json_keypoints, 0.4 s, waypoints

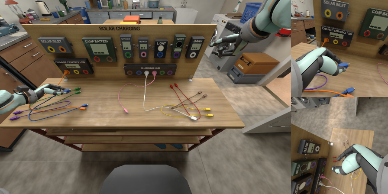R 537 -270 332, 71 54 -45, 0 -64 -77, 11, tips 13 23 104, 13 56 105, 6 36 62. L 502 435 122, 33 -73 -59, -89 -45 5, 0, tips 13 -31 104, 13 -49 105, 6 -38 52. Base. Head 0 42. Camera 141 1 503, 64 0 -76, 0 -100 0
{"right": {"points": [451.3, -334.4, 386.3, 536.7, -260.1, 343.7, 536.6, -279.9, 320.0], "thumb": [12.9, 22.7, 104.2], "index": [12.7, 56.4, 105.1], "middle": [5.6, 36.1, 62.0]}, "left": {"points": [462.1, 523.2, 193.0, 493.1, 430.7, 122.4, 511.0, 439.7, 121.3], "thumb": [12.6, -30.6, 104.0], "index": [13.3, -48.7, 105.2], "middle": [5.6, -37.9, 52.5]}, "base": [0.0, 0.0, 0.000], "head": [0.001, 0.741]}

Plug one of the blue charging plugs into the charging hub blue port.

{"right": {"points": [451.8, -335.1, 385.8, 537.2, -260.3, 343.9, 537.1, -281.0, 319.1], "thumb": [12.9, 21.8, 104.2], "index": [12.9, 56.8, 105.2], "middle": [5.2, 36.2, 61.5]}, "left": {"points": [482.1, 453.3, 179.9, 519.9, 350.8, 129.1, 535.3, 361.8, 122.4], "thumb": [15.8, -55.7, 92.3], "index": [18.5, -23.6, 92.1], "middle": [5.6, -37.9, 52.3]}, "base": [0.1, 0.0, 0.000]}
